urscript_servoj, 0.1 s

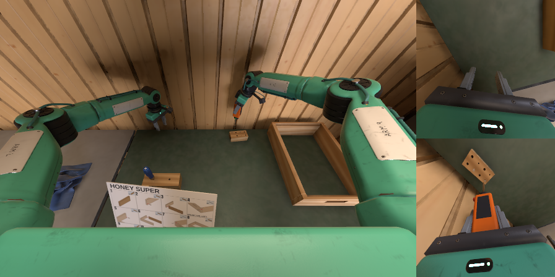R joints 91 22 -112 54 -68 60 147, 801 -172 1046, 13 23 -97, -86 50 0, 42. L joints 80 33 -97 66 87 -76 -87, 726 277 984, -1 1 -100, -86 50 1, 48. Torso joints 792. Base. Head 0 50. Camera 136 0 1578, 64 0 -77, 0 -100 0
servoj([1.5912, 0.3808, -1.9503, 0.9453, -1.1818, 1.0523, 2.5639]) # right
rq_move(158) # right
servoj([1.3965, 0.5830, -1.6860, 1.1448, 1.5189, -1.3238, -1.5203]) # left
rq_move(144) # left
set_torso([0.792])
set_base([0.000, 0.000, 0.0000])
set_head([-0.0014, 0.8730])

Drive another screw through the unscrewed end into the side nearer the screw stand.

servoj([1.5882, 0.3790, -1.9505, 0.9436, -1.1828, 1.0497, 2.5630]) # right
rq_move(181) # right
servoj([1.3966, 0.5835, -1.6861, 1.1457, 1.5188, -1.3237, -1.5198]) # left
